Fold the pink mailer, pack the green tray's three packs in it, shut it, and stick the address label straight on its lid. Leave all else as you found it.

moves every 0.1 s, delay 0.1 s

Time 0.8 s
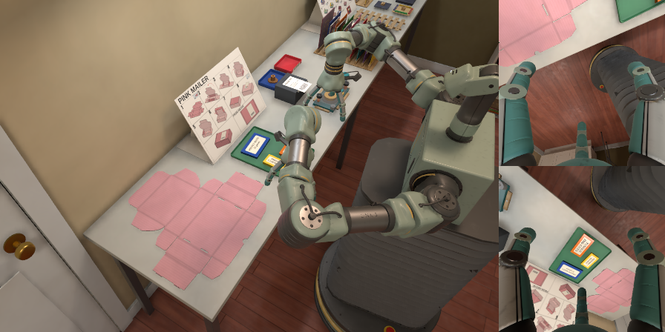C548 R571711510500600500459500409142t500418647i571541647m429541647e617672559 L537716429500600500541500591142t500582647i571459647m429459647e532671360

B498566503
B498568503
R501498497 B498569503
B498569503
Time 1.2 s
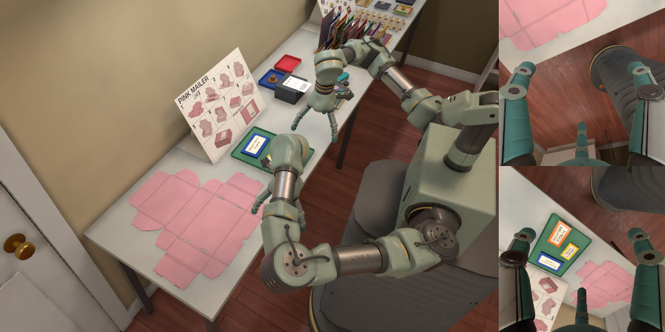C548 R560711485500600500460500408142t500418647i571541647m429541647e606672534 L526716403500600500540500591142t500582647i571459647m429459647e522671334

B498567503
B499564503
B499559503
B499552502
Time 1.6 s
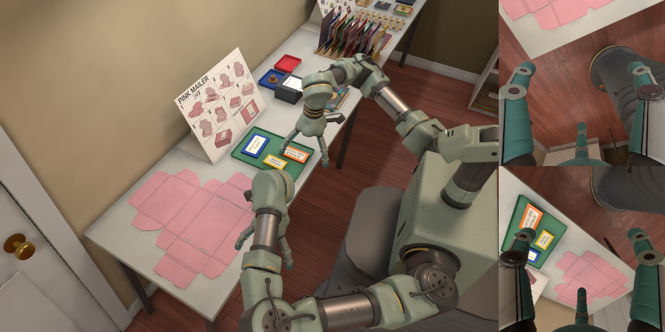C548 R547711454500600500461500408142t500418647i571541647m429541647e594672507 L514716372500600500540500592142t500582647i571459647m429459647e512671307

B499544502
B499535502
B499526501
B499516500
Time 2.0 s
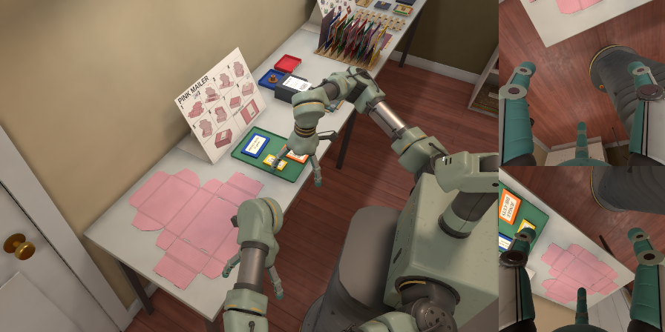C548 R540711437500600500461500408142t500418647i571541647m429541647e586672489 L507716355500600500539500592142t500582647i571459647m429459647e505671288

hold
hold
hold
hold
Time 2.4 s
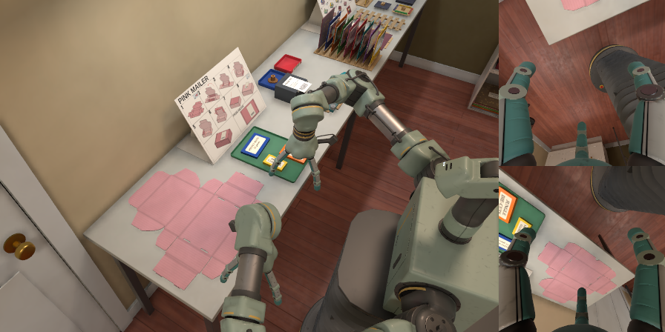C548 R540711435500600500461500408142t500418647i571541647m429541647e584672485 L507716353500600500539500592142t500582647i571459647m429459647e504671285

hold
hold
hold
hold
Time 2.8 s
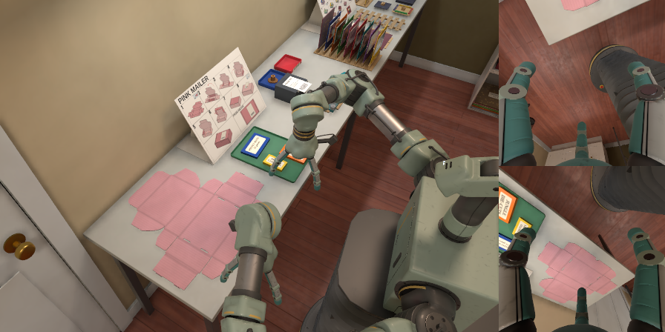C548 R539711435500600500461500408142t500418647i571541647m429541647e584672485 L507716353500600500539500592142t500582647i571459647m429459647e504671284

hold
R496502504500502501500t500505500i496498500m504498500 L494501503502497500500t500495500i495503500m505503500
R491505507500503502500t500512500i490494500m510494500 L487504506503493500500t500488500i489506500m511506500
R488507509500504502500t500511500i490494500m510494500 L482506508504491500500t500488500i490506500m510506500
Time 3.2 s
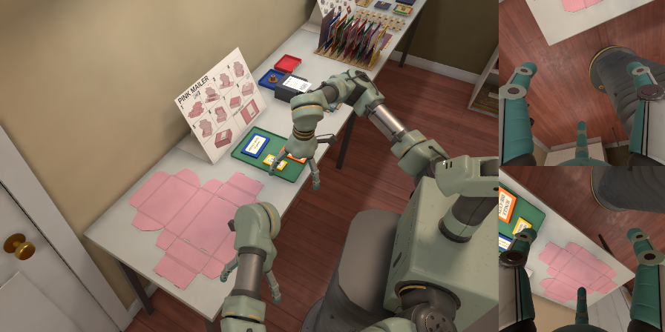C548 R539711435500600500461500408142t500419647i570540647m430540647e584672485 L506716353500600500538500592142t500581647i570460647m430460647e504671284

R487508510500505502500t500509499i491495499m509495499 L482507510505490500500t500491500i491505500m509505500
R487508510500505503500t500506500i491495500m509495500 L482506510505490500500t500494500i490506500m510506500
R487508510500505503500t500505500i490494500m510494500 L482506509505490500500t500495500i490506500m510506500
R488507509501504503500t500506500i490494500m510494500 L483505509505491500500t500495500i491505500m509505500
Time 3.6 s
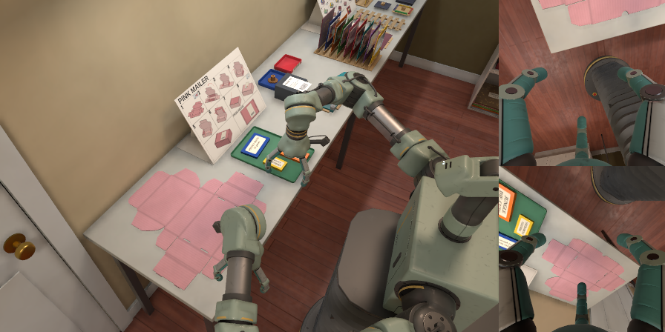C548 R533715439497600500455498411114t500434647i555532647m445532647e584675485 L498719357500600507525493597113t500566647i555468647m445468647e503675285

R488507509501505503500t500507500i490494500m510494500 L482505509505491500500t500493500i490506500m510505500
R487507509500505503500t500508500i490494500m510494500 L482506509505490500500t500492500i490506500m510506500
R487508510500505502500t500508500i490494500m510494500 L482506509505490501500t500492500i490506500m510506500
R487508510500504502500t500508500i490494500m510494500 L483507509505490501500t500492500i490506500m510506500
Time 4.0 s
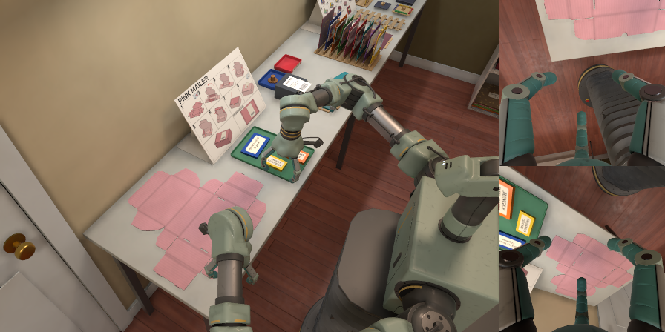C548 R528718443493600501449497414089t500442647i543525647m457525647e584677486 L491722361499599513513487598089t500558647i543475647m457475647e502679285

R488508510500504503500t500508500i490494500m510494500 L483506509505491500500t500491500i490506500m510506500
R487507509500504503500t500509500i489494500m511494500 L483506509505491500500t500491500i489506500m511506500
R487507510500505503500t500511500i489494500m511494500 L482506509505491500500t500490500i489506500m511506500
R487507509500505503500t500512500i489494500m511494500 L483506509505490500500t500488500i489506500m511507500
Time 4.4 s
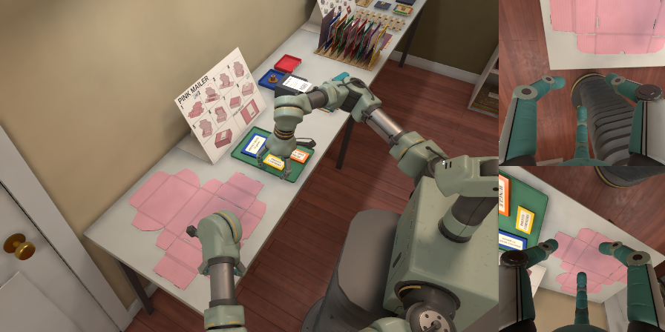C548 R523721447491600501445496417063t500453647i531518647m469518647e584680486 L484725365498598519502481598063t500547647i531482647m469482647e501682286

R488508510500505503500t500512500i489494500m511494500 L483506509505490500500t500488500i489506500m511507500
R488507509501505503500t500512500i489494500m511494500 L483506509505490500500t500487500i489507500m511507500
R488507510501505502500t500513500i489493500m511493500 L483506509505491500500t500487499i488507499m512507499
R487507509500504502500t500513500i489493500m511493500 L482506509505491500500t500487499i494503499m506503499
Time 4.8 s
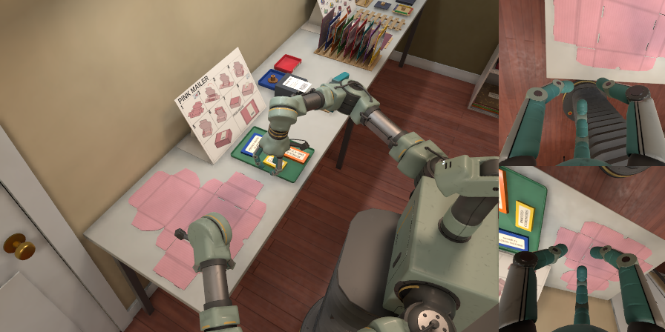C548 R518724450487599502440494420034t500468647i519511647m481511647e583682486 L478727368495597524489475596033t500531647i518489647m482490647e500686288

R487508510500504502500t500513499i494497499m506497499 L482506509505490501500t500487500i495503500m505503500
R487508510500504503500t500513500i495497499m505497499 L483506509504490501500t500488500m503501500
R487508510501505503500t500505499i495497498m505497498 L484507509504490501500t500498499i494504498m506503498
R487508509500505503500t500510494i483490490m517490490 L484508509505491501500t500489494i482510490m517510490
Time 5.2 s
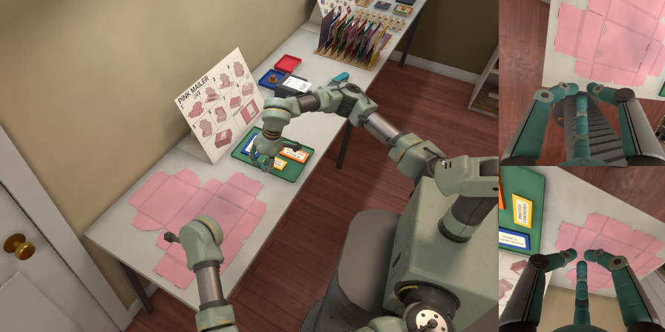C548 R513727454486599503437493423012t500483647i511506647m489506647e582685486 L472730371492596529479470593015t500517647i513493647m487493647e500690290

R487509509500505503500t500504500i500500501m500500501 L483509509505491501500t500496499i495503498m504503498
R487511509501505503500t500509497i490495494m510495494 L483510509505491502500t500489496i490506493m510506493
R488512509501505503500t500511495i486494490m514494490 L483510509504490503500t500491496i488505492m512505492
R488513509501504502500t500499501i501502500m499502500 L484511509504490503500t500502503i505495503m495496503
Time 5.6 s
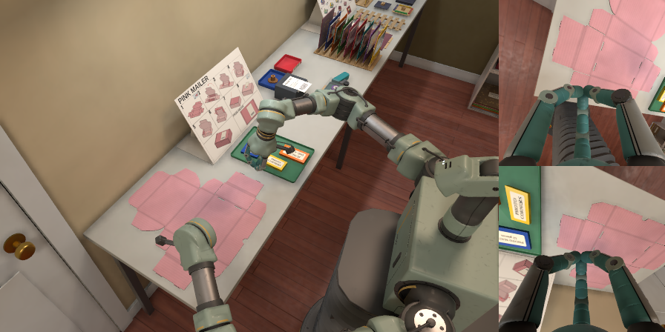C548 R507731458482598504431491428000t500491645i506502645m494502645e581688485 L464734375487593533468464588000t500510644i506498644m494498643e499694292

R488513510501504502500t500498502i504503502m496503502 L484511509504490503500t500504503i506495503
R487513510501504502500 L484512509504490503500i506496503
R487514509501505503500t500500501 L484512509503490503500m497498501
R487513509501505503500 L484512509504491503500i501499500m499499500
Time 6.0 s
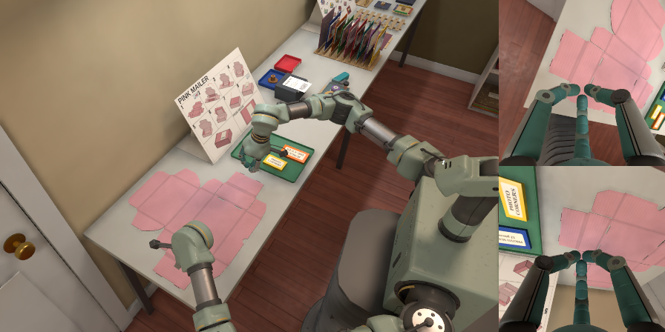C548 R503736461480598506428490431004t500489646i509504646m491504646e579691484 L458738379480591535459460582008t500513646i510494646m490495646e499698295

R488513509501505503500m500501500 L484512509504491504500
R487513509501505502500 L484512509504490504500e500516513
R487513509501505502500 L484512509504490503500e500516515
R487513509502504503500 L484512510504490503500e501516515
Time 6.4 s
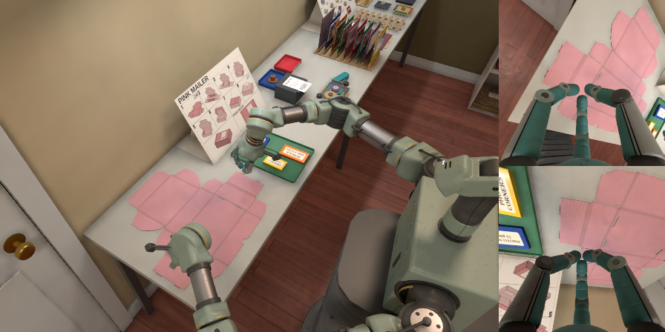C548 R498741465478597508424488436005t500489646i509505646m491505646e577695482 L452743382472589537452454575010t500513647i511493646m489494646e499703298

R488513509502504503500 L484512509504491503500e501515515
R487513509501504503500 L485512510503491504500
R488514509501505502500 L484512509503490504500
R487513509501505502500 L484512509504490503500
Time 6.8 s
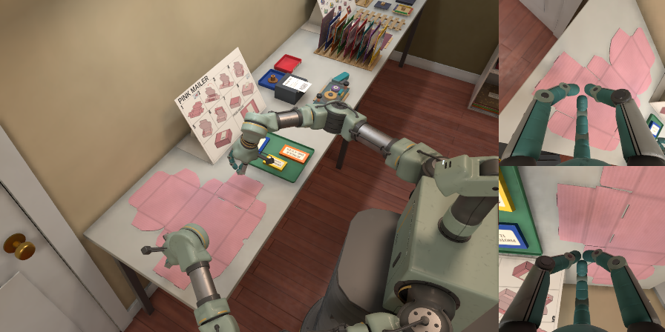C548 R492748469475596511421487440005t500490646i509505646m491506646e575698481 L444748386464586537444449565010t500513647i511493646m489494646e500708303

R487513509501505503500 L484512509504490503500
R487513509501505503500 L485512509504491503500
R488513509501505503500 L485512510504491504500
R488513509501504502500 L485512510504490504500
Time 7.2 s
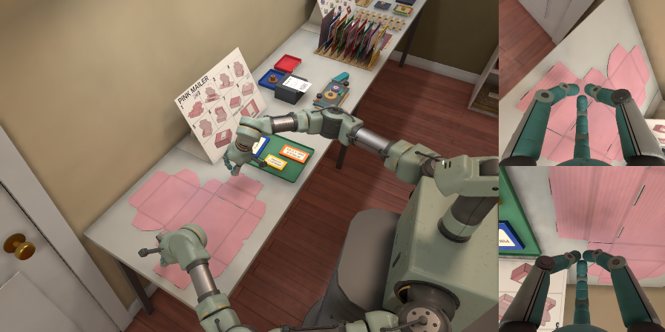C548 R487753472473595514418485445005t500490646i509505646m491506646e572702478 L438753390456583536439444555010t500513647i511493646m489494646e500712308

R487513509501504502500 L484512510504490503500e502505520
R487513509502505503500 L484512509504490503500e501500519
R488512508501505503500 L485511508503491503500e501498519
R493508505501503502500 L491507506502494502500e501499516
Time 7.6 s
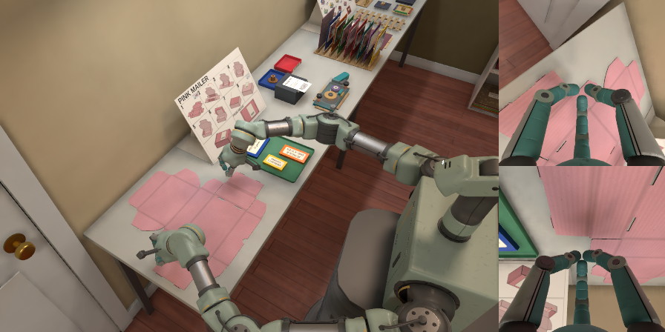C548 R482758476472594517415484450005t500490646i509505646m491506646e569705475 L431758394449579534435439544010t500513647i511493646m489494646e501714314

Le501500510
L500499500501499501500
hold
hold
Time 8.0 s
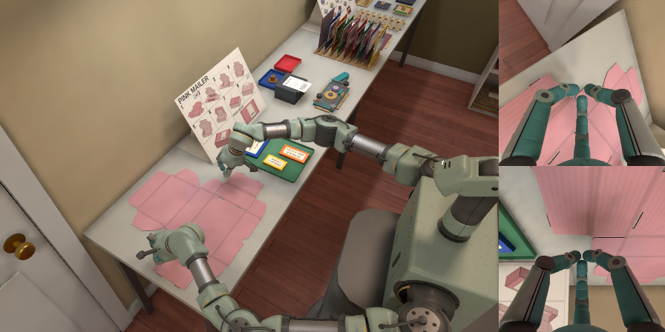C548 R480760477471594518414483451005t500490646i509505646m491506646e568707473 L429760395446578533434437541010t500513647i511493646m489494646e501714317

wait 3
R501498499 L502498499
R501497499 L502497499
R502496498 L502496498
hold
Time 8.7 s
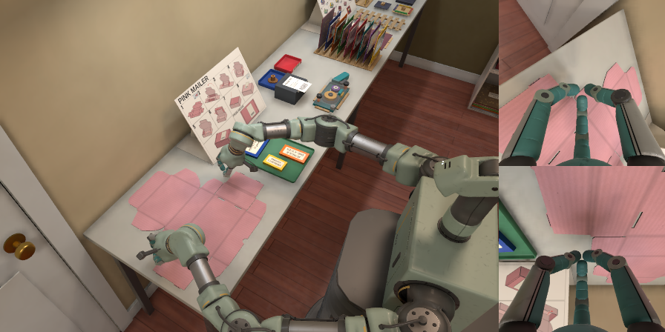C548 R480760477471594518414483451005t500490646i509505646m491506646e568707473 L430760395446578533434437541010t500513647i511493646m489494646e501714316

R502498499
hold
hold
R498508501 L500508503
R496517502 L498517505
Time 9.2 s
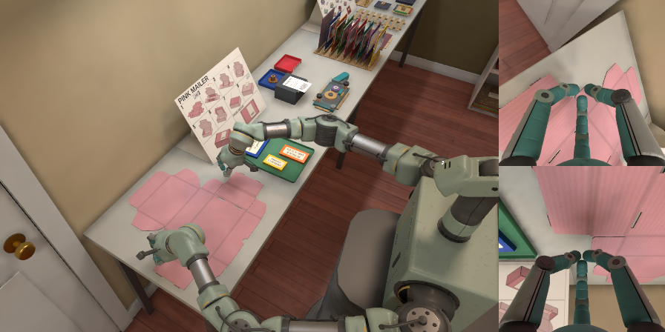C548 R480760477471594518414483451005t500490646i509505646m491506646e568706473 L430759395446578533434437541010t500513647i511493646m489494646e501714316

R495523503 L498524507
R496521503 L498521506
R498516501 L500516504
R500510499 L501510502
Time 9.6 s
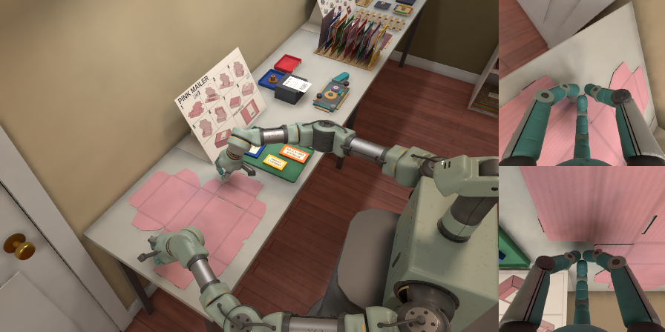C548 R478767478471594518414483451005t500490646i509505646m491506646e567710471 L428767397447578533434437541010t500513647i511493646m489494646e502718320

R501505498 L503505500
R502502497 L505502499
R504500495 L508500498
R508500492 L511499496e498496494
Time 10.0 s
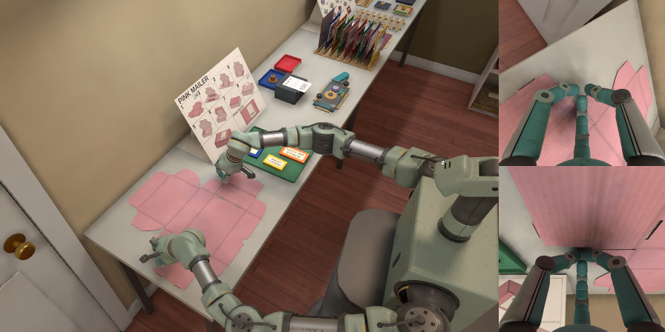C548 R478770478471594518415483451005t500490646i509505646m491506646e566712470 L429770398446578533434437541010t500513647i511493646m489494646e503719321

R515499488 L517499491499499499500e496492487
R522499485500499500500 L524498486498499497500i500500501m500499501e497494480
R528499481 L531498481497499495500i500500501e497496477
R531499480500499500500t500498501 L534498479496499494500m500498501
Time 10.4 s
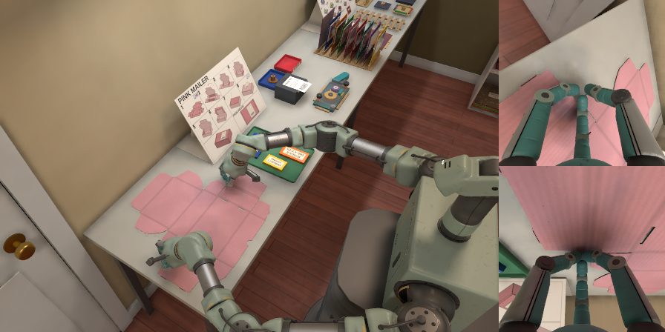C548 R483770473471594518415483451004t500490646i509505646m491506646e570713473 L435770394447579531432439541010t500513647i511494646m489495646e502717315

R532499479500499500500 L535498478496499493500
R532499479500498500500 L534499478496499492500
R532499479 L534499478496499492500
R531500480 L533499478495499492500
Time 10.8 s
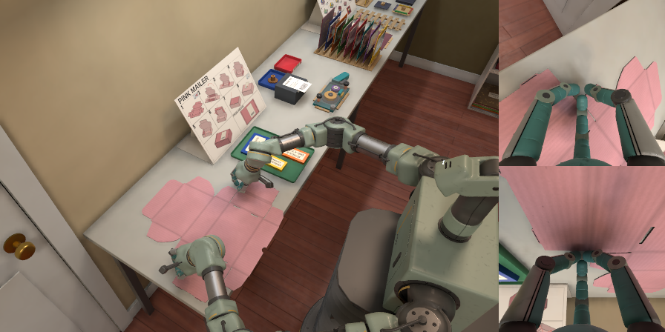C548 R495770466470594518416483449005t500490646i509505646m491506646e578714479 L448770386454585527427447543010t500513647i511494647m489494647e501716306

R529500481499499499500 L532499479496499493500
R527499482t500498501 L529499481496499493500m499498500
R522499486 L523499485497499495500i501499500
R516499490500499500500 L516499489498499496500
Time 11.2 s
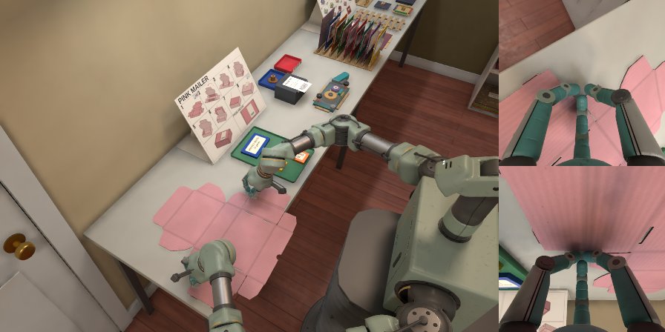C548 R505770459470594517416483448005t500490647i509505646m491506646e584715483 L459770379461589522422455544010t500513647i511494647m489494646e501713298

R511500493 L511499493498500497500
R509500494 L509499495
Li500498500m499498501
L503499498
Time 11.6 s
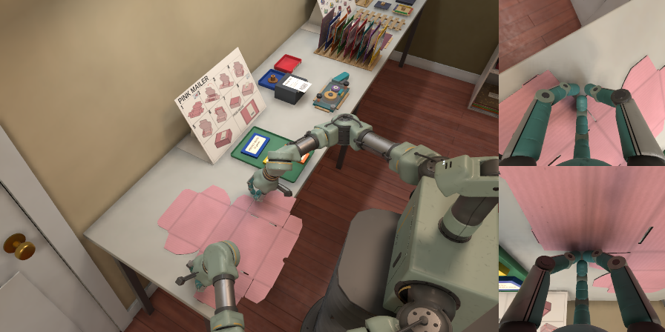C548 R509770457470594517417483448005t500489647i509505646m491506646e586715485 L463770376464591520421459545010t500513647i511494646m489493646e501712296

hold
hold
R498491506i500500501 L497489499t500509500i510495501m491494501
R495482512 L494479500501499499500t500517500i519489500m482488500
R491473516498499502500 L499472503503497497500i515492500m484490500
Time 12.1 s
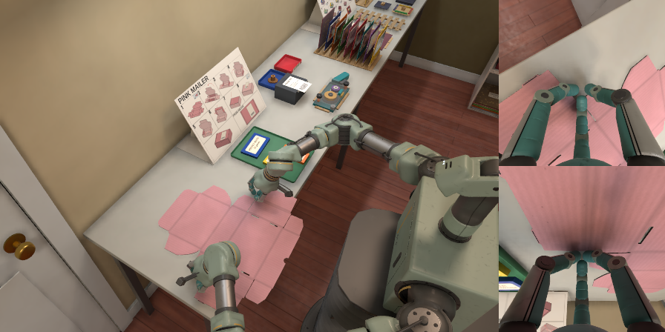C548 R509770457470594517417483447006t500489647i509505647m491506646e586715485 L463769376464591520421459545015t500515647i513492646m487492647e501712295

R489471514494498505500t500501499 L510473507505495494500i508496500m492496500
R488479513490496508500i500500499 L522482512508492490500
R487489512487494511500 L528491516510489488500i500501500
R487498511485493513500 L532499518511488486500m501501500
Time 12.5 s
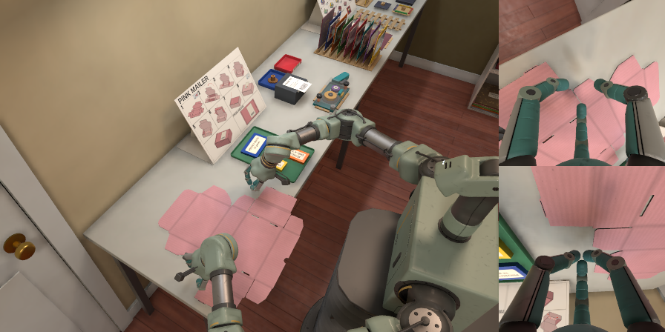C548 R505761462465593510419476447005t500489647i509505647m491506646e588712487 L465761378469592523416462538046t500530647i527484647m473484647e500708296

R486500511484492514500 L532501518511487486500
R486501510483492514500 L532500517512487485500i499500500
R486501510483493514500 L532500517512487485500
R487501510484493514500 L531500517512488486500
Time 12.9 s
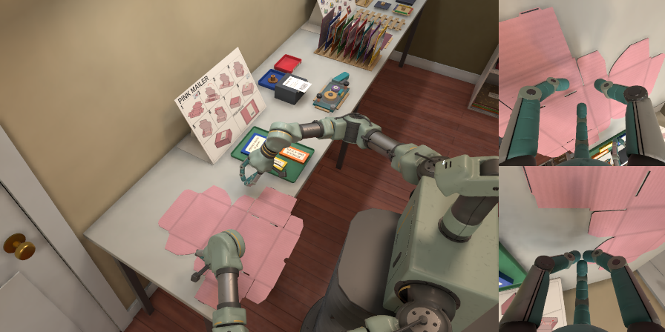C548 R499760465451586488430453447005t500489646i509505646m491506646e596719489 L477761385481593532405474519045t500530647i527485647m474485647e501714297

R486501510484493514500 L531500517512488486500
R486501510484493514500 L531500517512487486500
R486502509483493514500 L531499517512487485500
R486502509484493514500 L530499517512487486500
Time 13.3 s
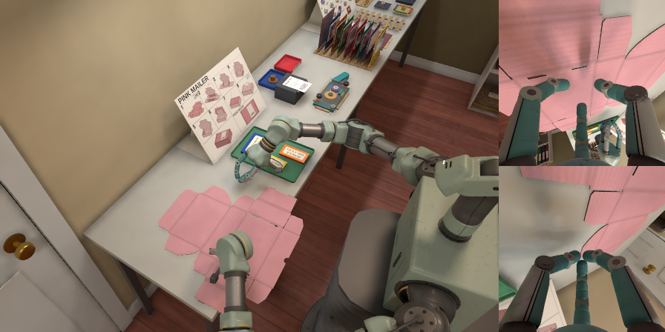C548 R494761469439572466444431453005t500489646i509505646m491506646e600727487 L489761392492590544400491500045t500530647i526485647m474485647e504722297

R485502509484493514500 L530499516512488486500
R485501508484493514500 L530500516512488486500
R485502508484493514500 L529500515512488485500
R486502507485493513500 L529500515512487485500
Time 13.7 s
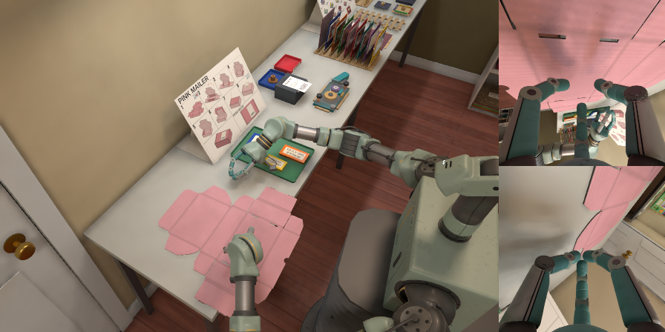C548 R488762472432552448461415465005t500489646i509505646m491506646e595733482 L500761398499583556402510484044t500530647i526485647m474485647e508732298

R488501506488494511500 L529500515511488486500
R493499503492496508500 L525503512510489488500
R497498501 L519506509508492491500
L512511505505495495500
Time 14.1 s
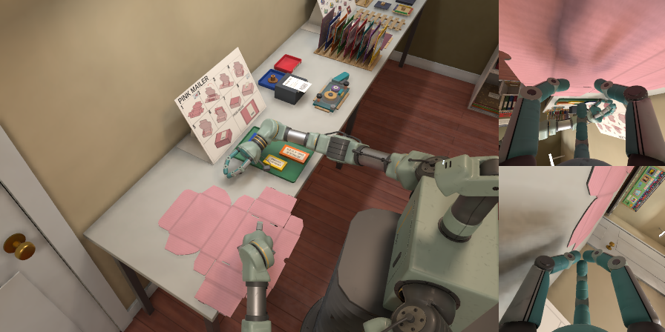C548 R483762474431532435476405478005t500489646i509505646m491506646e583731476 L510761404504574567409530472044t500530647i526485647m474485647e514743300

R501498499500500500500 L506514502
L502515500501500501500
L501513499502500503500
L502509498503500506500
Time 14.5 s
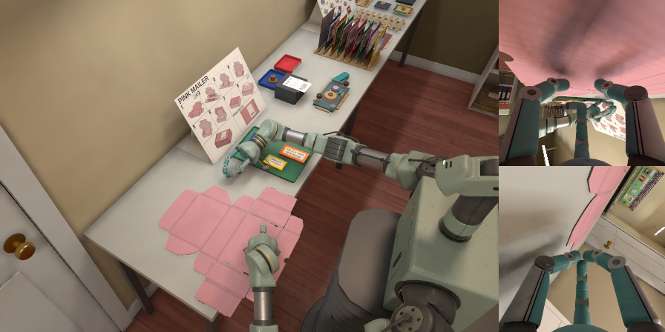C548 R483762475431531434478405479005t500489646i509505646m491506646e581730475 L513766406504571571411535470044t500530647i526485647m474485647e519749299

R502498498 L504505497505500509500
L505504497505500511500
L504504498506500512500i503501501
L504503498506500512500i505501502
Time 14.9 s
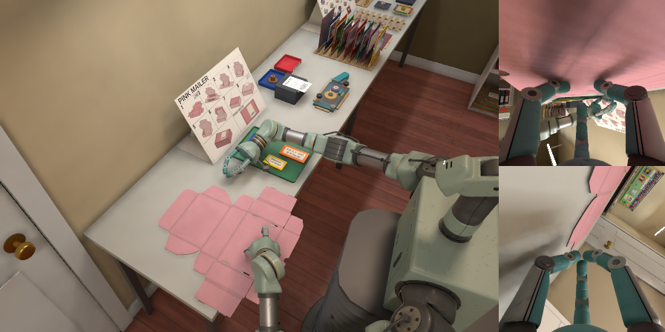C548 R483762475431531434477405479005t500489646i509505646m491506646e581730475 L513768406499567574409529472042t500529646i523484646m474485647e522752296

L503503498507500512500i506502502
R501498498 L503503498506500512500i507502502
R500498495 L503503499506500512500t500502501
R495499486 L502503499505500510500i507502501
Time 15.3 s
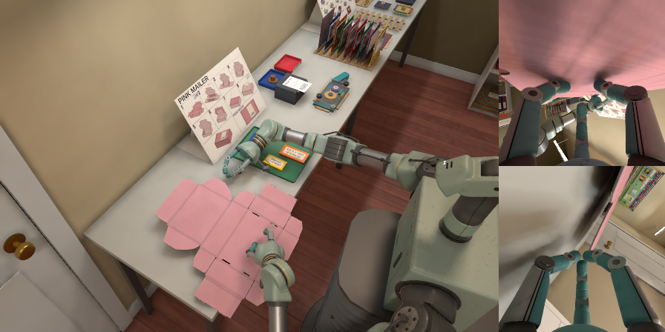C548 R483762475431531435477405479005t500489646i509505646m491506646e581730475 L514768405488559580405516474042t500529646i523484646m474485647e527757292

R488499476 L501502499503500507500i508502501
R482499464
R478498457 Li509502502
R477499453
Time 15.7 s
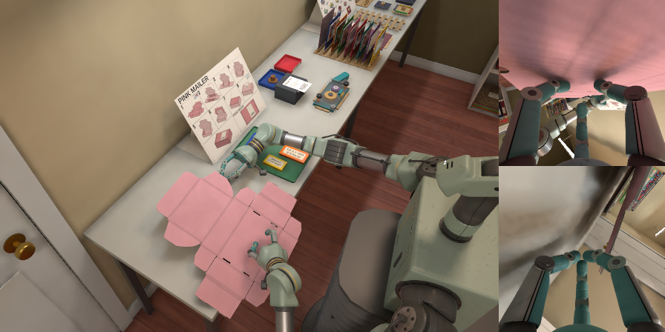C548 R479762468431531435477405479005t500489646i509505646m491506646e581733473 L515768405482554582404508474043t500529647i524484646m474485647e531759290

R477497454 Lt500502501i509502502
R481496459500497500500 L499503500499500498500t500503501
R486495467501495500500 L499503500498500495500t500504501
R492495480
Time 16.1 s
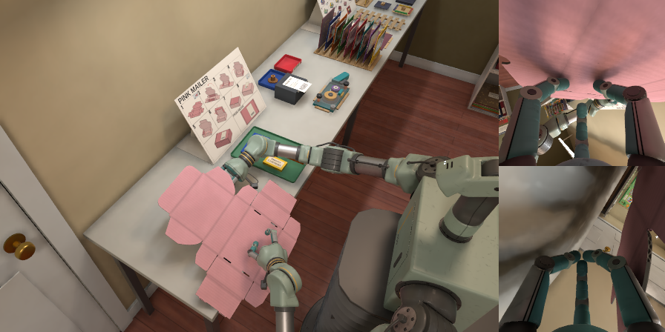C548 R470762451432531434478405479005t500489646i509505646m491506646e577736467 L515768405482554583404508474044t500528646i527485647m474485647e531759290

L500504500498500497500t500505502
Lt500506502i503501500
Ri500501501 Lt500507503i502501500
Li501501500
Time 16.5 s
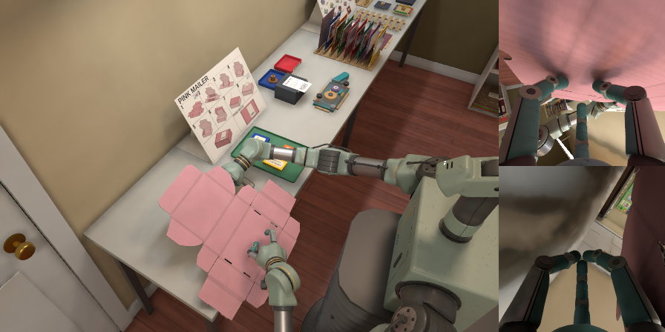C548 R468761446434531432479405477005t500489646i509505646m491506646e574735465 L515768405484555582404511474044t500527646i529486647m474485647e530759291

Lt500508503
R501498498500498499500i499500500 L499504501498500497500i500500499
R502495494501493499500 L498504502496500493500t500509502i499500499
R503491492502490499500 L497505502493500488500i498500499
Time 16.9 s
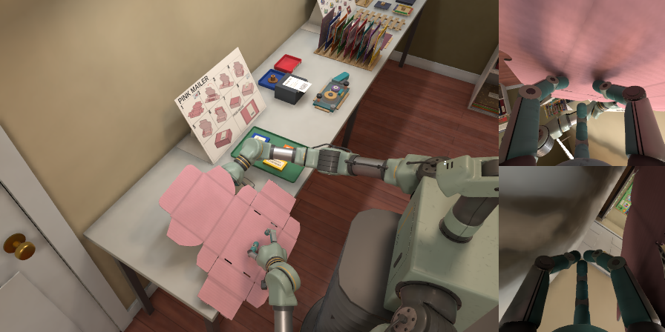C548 R469761446435531431479405477006t500489646i509506647m491506646e574735465 L515768405484556582404511474044t500527646i529486647m474485647e530759291

R506488491502488499500 L497506502492501486500t500510503i497499500
R509488492502489498500 L497507502492501485500t500512503e483486512
R511489492502490498500 L498508503492500484500t500513504
R512490493502491498500i500499499 L498510503491500483500t500515504
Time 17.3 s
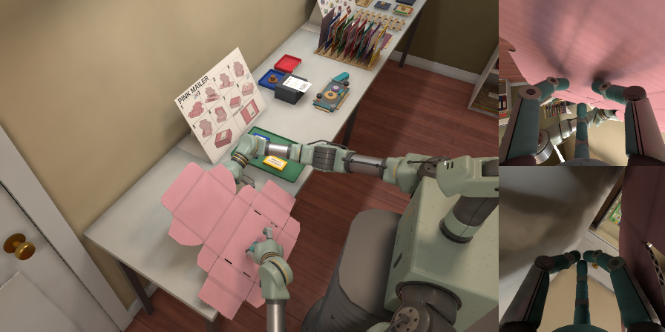C548 R470758443445533423481406473005t500489646i509506647m491506646e568729464 L514767405492563577406521473042t500525645i527485647m474485647e524754294

R512491493502492498500 L499511503491500483500t500517505
R513491493503492498500 L498512503492501485500t500519506
R514493492506490498500i501500500 L498511503493501487500t500522507
R516494491508488497500 L499511503494500490500t500525508
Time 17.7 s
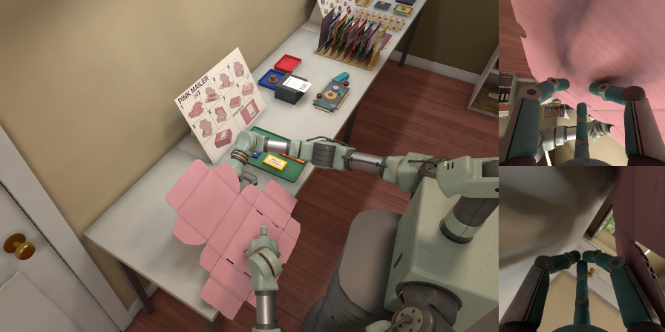C548 R474755440453535419482406469005t500489646i508505646m491506646e568726465 L513767405502570572410533470039t500521642i526485647m474485647e519750298

R517495490511485496500i502501501 L499511503496500493500t500528508
R519497489512483495500 L500512503t500531508
R519497488513483496500 Lt500533508
R519499488514483496500i502501501 Lt500535508
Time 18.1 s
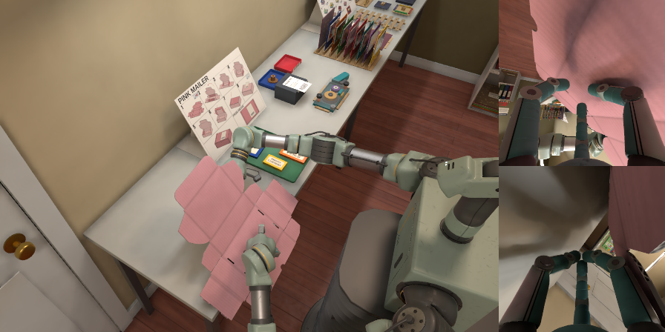C548 R481754437471547417485412455005t500489646i508505646m491506646e566720466 L513767405508573568414539468037t500519642i526485647m474485647e517748300

R519500488515483497500 Lt500536508
R519502487516484497500 Lt500538508
R519503487517484498500i503501501 Lt500540508
R519505487517485499500 Lt500541507
